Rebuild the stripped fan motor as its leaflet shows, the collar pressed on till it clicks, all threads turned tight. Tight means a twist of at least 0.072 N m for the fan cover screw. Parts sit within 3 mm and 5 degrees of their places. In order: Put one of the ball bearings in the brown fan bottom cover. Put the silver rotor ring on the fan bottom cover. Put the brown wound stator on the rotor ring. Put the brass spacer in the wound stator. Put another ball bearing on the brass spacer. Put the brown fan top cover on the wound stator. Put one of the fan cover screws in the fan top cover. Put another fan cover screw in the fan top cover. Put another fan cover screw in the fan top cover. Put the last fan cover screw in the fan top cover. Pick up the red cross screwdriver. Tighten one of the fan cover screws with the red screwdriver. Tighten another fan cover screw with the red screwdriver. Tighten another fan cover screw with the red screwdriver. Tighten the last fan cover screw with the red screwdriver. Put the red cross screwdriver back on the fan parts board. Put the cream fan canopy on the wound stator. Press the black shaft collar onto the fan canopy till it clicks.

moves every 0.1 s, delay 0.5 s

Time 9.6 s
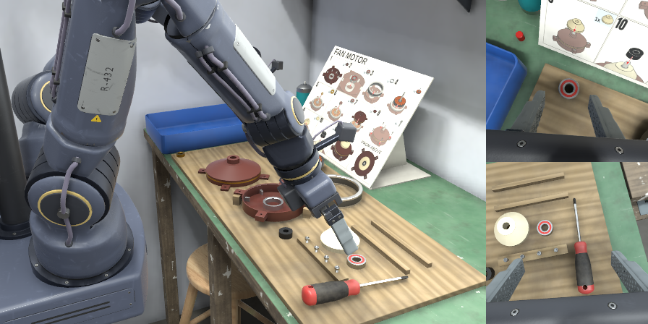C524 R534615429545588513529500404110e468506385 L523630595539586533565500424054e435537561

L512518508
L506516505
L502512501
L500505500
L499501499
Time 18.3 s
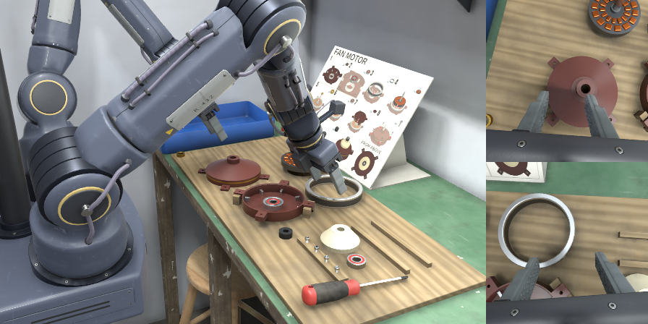C524 R544628498542587527554500416070e503529423 L480618550542588523548500412046e406505538

hold
hold
hold
hold
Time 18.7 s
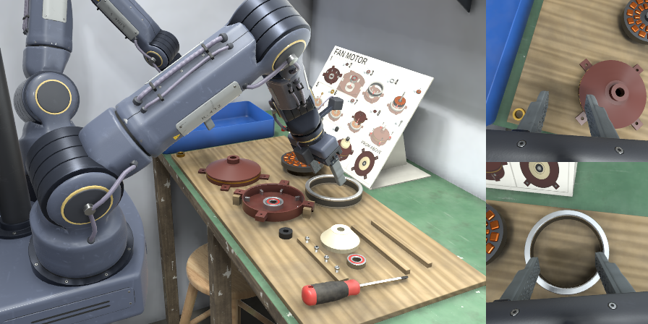C524 R546630512541586529558500419070e505535431 L472616561540588525554500416046e399504537

hold
L500500499
hold
R499499499
hold
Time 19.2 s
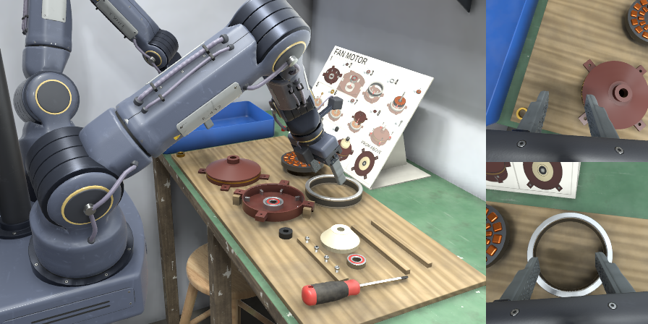C524 R546630512541586530558500419070e505536432 L472616562539588526555500416046e399504537

hold
R506506502
R511513505
R510516505
R505514503
R501513500
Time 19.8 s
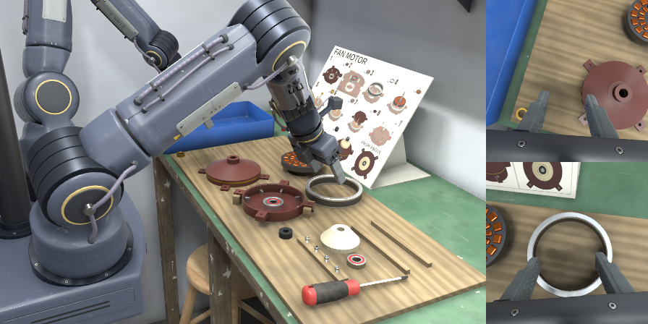C524 R546630512541586530558500419070e505535432 L472616562539588526555500416046e399504537

R500512499500499500500
R500507499
hold
hold
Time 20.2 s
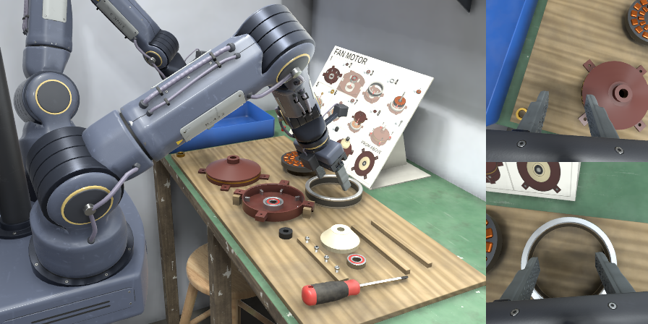C524 R550635514541586530558500419070e507540434 L472616562539588526555500416046e399504537

hold
R499500499500501500540
R499501499
hold
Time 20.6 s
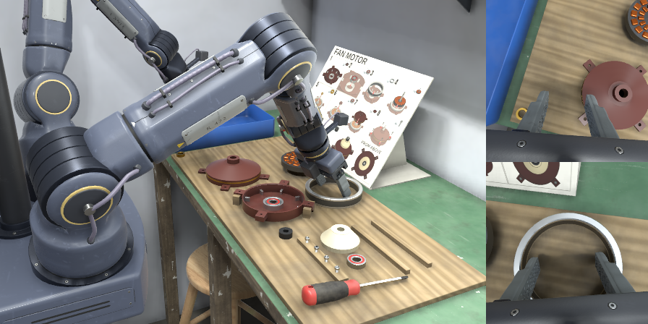C524 R550640514541586530559500419070e509543435 L472616562539588526555500416046e399504537

hold
hold
hold
hold
hold
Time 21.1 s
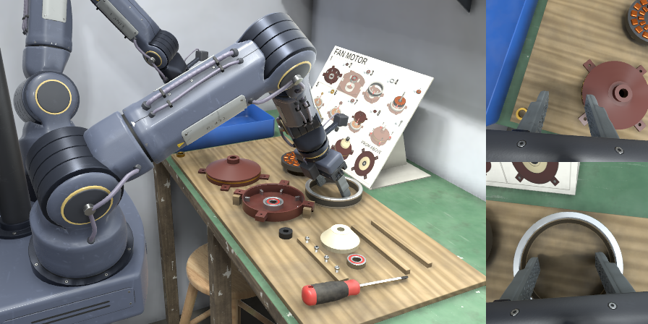C524 R550640514541586530558500419070e508543436 L472616562539588526555500416046e399504537

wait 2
R499490500
R499480499
R496466498
R490461496500499499500
R477468492500498499500
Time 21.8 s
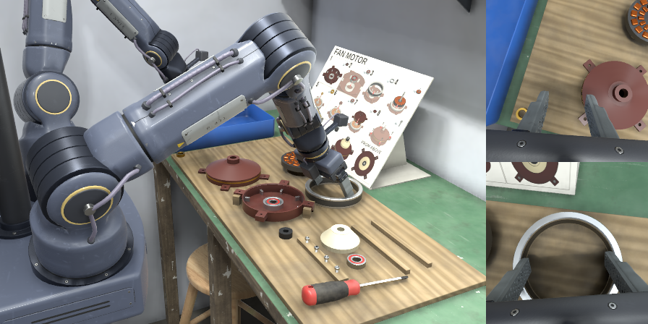C524 R550640514541586529558500419094e508543436 L472616562539588526555500416046e399504537

R464484487500498500500 L499499499
R457494484500498500500
R455498484500497500500
R454500483500497500500
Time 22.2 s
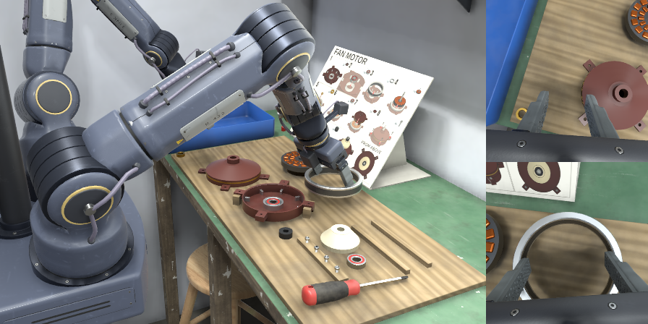C524 R549631514541586529558500419093e507539433 L472616562539588526555500416046e399504537

R453501483500497500500
R462503485
R472507489500499500500e496497499
R484511494e503504502
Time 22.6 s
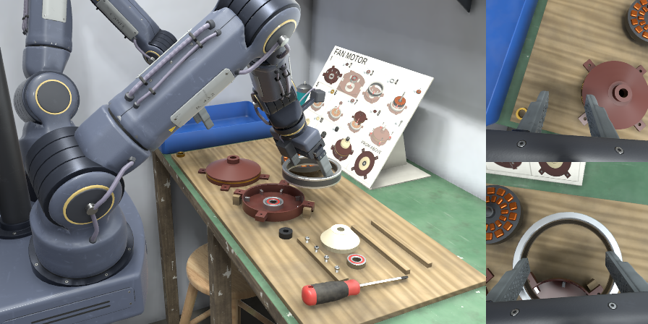C524 R534625508540586531561500421096e501528429 L472616562539588526555500416046e399504537

R493512497e505506505
R499506499e503503503
Re501501501
hold
